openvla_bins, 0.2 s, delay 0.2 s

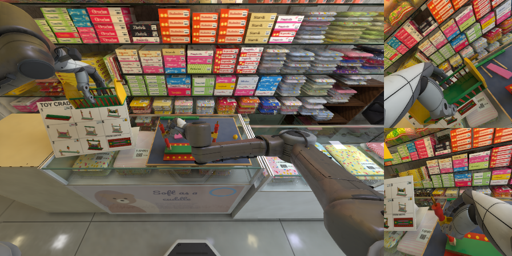R -123 27 614, -70 47 54, 4 -73 69, 14, tips 16 36 134, 26 65 135, 7 66 135, -11 46 60. L -359 -123 485, 0 73 68, 9 68 -73, 50, tips 13 -17 133, 26 -87 135, 7 -81 135, -11 -47 60. Base. Head 0 43. Camera 1479, 0 -73 -68

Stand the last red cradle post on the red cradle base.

131 128 132 124 124 132 0 128 128 128 128 128 128 128 128 128 128 128 128 128 128 128 128 128 128 87 128 127 128 128 128 128 128 128 128 128 128 128 128 128 128 128 128
